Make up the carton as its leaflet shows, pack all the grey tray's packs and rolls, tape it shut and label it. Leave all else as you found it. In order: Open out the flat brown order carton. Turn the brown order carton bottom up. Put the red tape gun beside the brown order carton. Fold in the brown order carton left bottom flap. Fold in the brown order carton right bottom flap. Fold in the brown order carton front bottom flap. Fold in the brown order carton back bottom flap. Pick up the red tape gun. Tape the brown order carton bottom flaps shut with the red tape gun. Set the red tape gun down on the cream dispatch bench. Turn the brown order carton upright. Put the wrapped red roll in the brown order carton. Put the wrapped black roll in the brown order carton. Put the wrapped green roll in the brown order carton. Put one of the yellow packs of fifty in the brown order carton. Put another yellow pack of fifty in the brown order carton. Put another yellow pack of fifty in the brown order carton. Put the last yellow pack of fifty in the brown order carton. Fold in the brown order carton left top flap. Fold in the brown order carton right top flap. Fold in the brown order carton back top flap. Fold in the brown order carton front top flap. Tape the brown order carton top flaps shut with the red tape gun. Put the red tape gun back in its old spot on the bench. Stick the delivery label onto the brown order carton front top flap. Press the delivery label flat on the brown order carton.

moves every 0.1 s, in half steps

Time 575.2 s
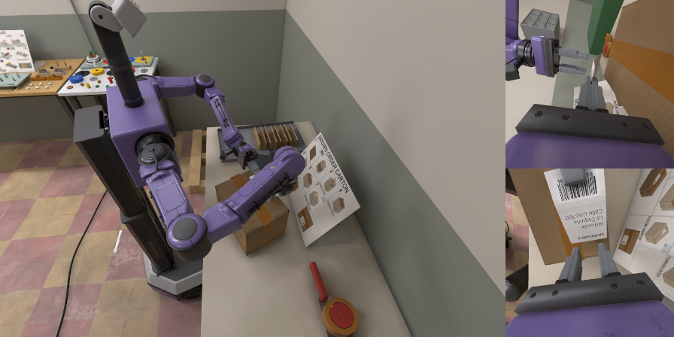C546 R521674386489598518586500551032e464630321 L507672407551517415492599515000e442640525

hold
hold
hold
L498524504
R497500501 L497544505501500503500
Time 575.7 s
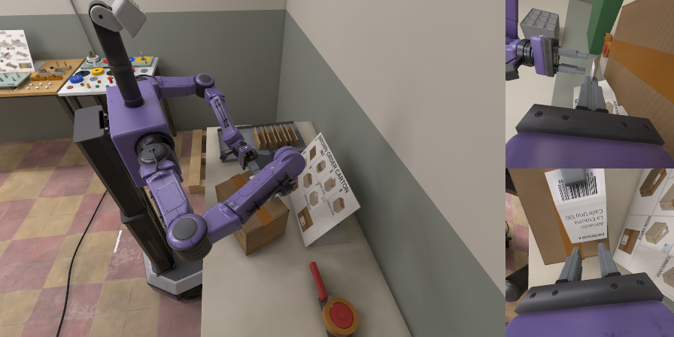C546 R521674386489598518586500551032e464630321 L508673407551517416492599515000e442641525

R497504503 L493554510509500509500
R495508506 L492546512520500514500
R491516514 L491538515528500515500
R486522520 L491536515531500519500
R484534526 L491534515533500520500
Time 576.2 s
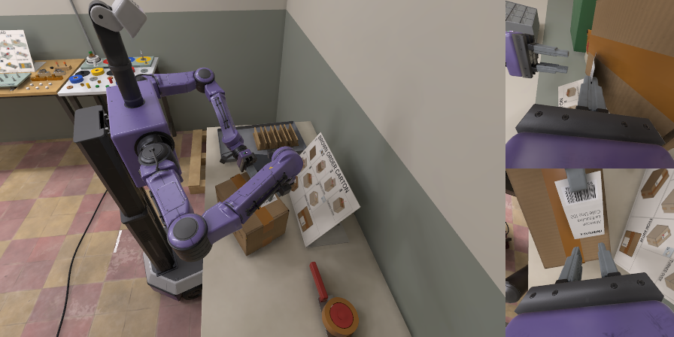C546 R519676388489598518586500551032e464630321 L506684410548534419482594529000e444629522

R482542529 L491532514533500520500
R482552529 L495526511531498519500
R483558527 L497522507526498514500
R486554520 L498512504517500510500
R491546514 L499506502
